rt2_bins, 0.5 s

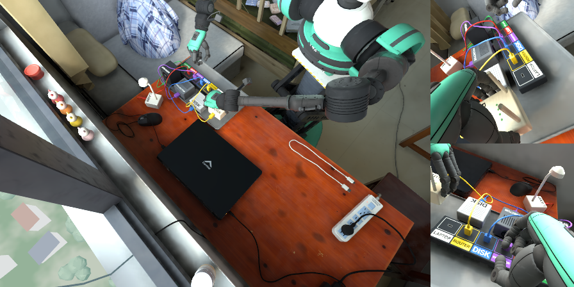R 466 -294 110, -9 36 -93, 97 26 1, 4, tips 18 33 107, 18 61 108, 7 43 74, -10 40 66, -22 39 59. L 513 -62 84, -16 -5 -99, -28 96 0, 63, tips 15 -8 124, 21 -86 125, 4 -86 125, -12 -85 122, -27 -85 110. Base. Camera 770 404 878, -18 -37 -91, -87 49 -3

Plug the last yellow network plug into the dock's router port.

0 128 128 128 128 128 128 244 128 128 128 128 128 128 128 128 128 128 128 128 128 128 128 118 124 109 128 128 126 128 128 128 128 128 128 128 128 128 128 128 128 128 128 128 128 128 128 128
